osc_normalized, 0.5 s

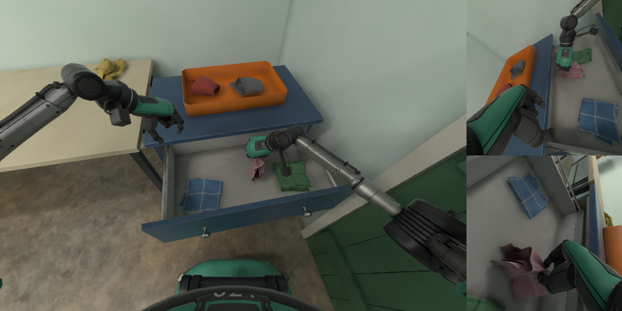R 556 -97 683, 40 -16 -90, 5 99 -16, 0, tips 15 39 123, 16 55 124, 7 45 63, -10 43 56, -22 42 51. L 492 186 881, -1 2 -100, -63 77 2, 28, tips 15 -17 124, 15 -77 126, 6 -44 74, -10 -40 66, -21 -39 59. Base. Head 0 45. Camera 148 0 1254, 58 0 -81, 0 -100 0

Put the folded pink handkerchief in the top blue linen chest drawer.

[-0.021, 0.101, -0.039, -0.075, -0.019, 0.000, 1.00, 0.000, 0.000, 0.000, 0.000, 0.000, 0.000, 0.000, 0.000, 0.000, 0.000, 0.000, 0.000, 0.000, 0.000, 0.000, 0.000, 0.000, 0.000, 0.000, 0.000, 0.000, 0.42, 0.000, 0.000, 0.000, 0.000, 0.000, 0.000, 0.000, 0.000, 0.000, 0.000, 0.000, 0.000, 0.000, 0.000, 0.000, 0.000, 0.000, 0.000, 0.000, 0.000]
